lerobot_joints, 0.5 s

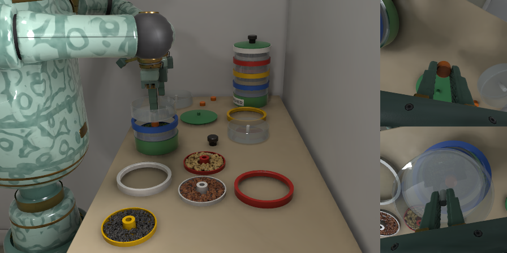R joints 92 -14 -99 88 -125 100 -108, 321 143 955, 1 -1 -100, 0 100 -1, 11. L joints 81 81 -91 132 105 -95 89, 328 340 942, 0 0 -100, -13 99 0, 22. Torso joints 352. Base. Camera 432 -853 1324, -1 92 -40, 100 -1 -4
{"right_j1.pos": 92.1, "right_j2.pos": -13.9, "right_j3.pos": -98.9, "right_j4.pos": 88.4, "right_j5.pos": -124.8, "right_j6.pos": 99.6, "right_j7.pos": -107.7, "right_grip.pos": 10, "left_j1.pos": 80.8, "left_j2.pos": 81.0, "left_j3.pos": -91.4, "left_j4.pos": 132.4, "left_j5.pos": 105.3, "left_j6.pos": -95.2, "left_j7.pos": 88.6, "left_grip.pos": 20, "t1.pos": 352.1, "forward.pos": 0.0, "left.pos": 0.0, "turn_left.pos": 0.0}

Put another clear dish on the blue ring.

{"right_j1.pos": 89.5, "right_j2.pos": -17.0, "right_j3.pos": -100.9, "right_j4.pos": 83.2, "right_j5.pos": -125.6, "right_j6.pos": 97.1, "right_j7.pos": -108.3, "right_grip.pos": 7, "left_j1.pos": 80.7, "left_j2.pos": 81.0, "left_j3.pos": -91.4, "left_j4.pos": 132.3, "left_j5.pos": 105.3, "left_j6.pos": -95.1, "left_j7.pos": 88.5, "left_grip.pos": 0, "t1.pos": 352.1, "forward.pos": -0.1, "left.pos": 0.0, "turn_left.pos": 0.0}
